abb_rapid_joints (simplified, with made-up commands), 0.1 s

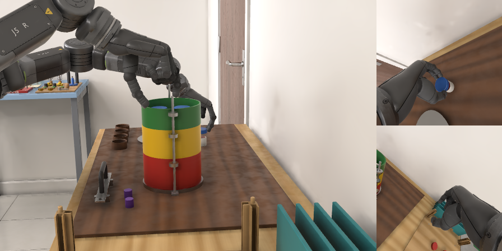R joints 132 69 -91 109 84 -70 33, 522 -303 301, 25 4 -97, 95 17 26, 28, tips 15 17 124, 15 77 126, 7 44 74, -10 40 66, -22 39 59. L joints 113 47 -114 73 76 -52 49, 675 365 68, 0 0 -100, -97 -25 0, 36, tips 15 -21 124, 23 -72 125, 7 -72 125, -10 -43 56, -22 -42 51. Torso joints 189. Base. Camera 494 -1175 456, 9 97 -24, 100 -9 -2
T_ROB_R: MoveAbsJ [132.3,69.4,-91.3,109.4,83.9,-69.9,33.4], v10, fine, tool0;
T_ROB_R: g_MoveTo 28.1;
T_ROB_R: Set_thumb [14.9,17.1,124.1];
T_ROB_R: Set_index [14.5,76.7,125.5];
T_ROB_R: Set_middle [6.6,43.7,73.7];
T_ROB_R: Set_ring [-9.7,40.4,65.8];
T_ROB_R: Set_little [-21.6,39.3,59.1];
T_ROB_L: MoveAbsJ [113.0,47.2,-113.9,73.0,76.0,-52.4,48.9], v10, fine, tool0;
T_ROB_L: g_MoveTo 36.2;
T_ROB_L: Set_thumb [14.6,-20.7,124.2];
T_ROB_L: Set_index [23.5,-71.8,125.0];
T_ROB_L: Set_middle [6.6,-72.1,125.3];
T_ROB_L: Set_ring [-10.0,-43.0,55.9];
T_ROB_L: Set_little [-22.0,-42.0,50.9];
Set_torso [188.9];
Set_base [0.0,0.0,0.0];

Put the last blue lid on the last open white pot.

T_ROB_R: g_MoveTo 28.5;
T_ROB_R: Set_thumb [15.0,17.3,124.1];
T_ROB_R: Set_middle [6.7,43.7,73.5];
T_ROB_R: Set_little [-21.4,39.4,59.1];
T_ROB_L: MoveAbsJ [112.6,47.2,-114.0,73.0,75.6,-52.0,49.2], v20, fine, tool0;
T_ROB_L: g_MoveTo 21.3;
T_ROB_L: Set_thumb [16.1,-37.5,121.2];
T_ROB_L: Set_index [22.6,-64.5,123.9];
T_ROB_L: Set_middle [5.6,-63.4,123.2];
T_ROB_L: Set_ring [-10.2,-43.2,55.8];
T_ROB_L: Set_little [-21.6,-42.0,50.8];
Set_base [0.1,0.2,0.0];
